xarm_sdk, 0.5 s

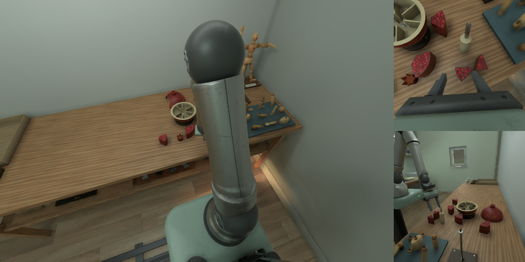R 439 -87 79, 41 -24 -88, -41 -91 5, 62. Camera 3 125 736, 57 -20 -79, -33 -94 0
arm.set_servo_cartesian([439.4, -87.0, 79.0, 176.7, -27.9, -22.8])
arm.set_gripper_position(479)

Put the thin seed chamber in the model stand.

arm.set_servo_cartesian([442.4, -87.1, 78.4, 173.7, -32.7, -40.8])
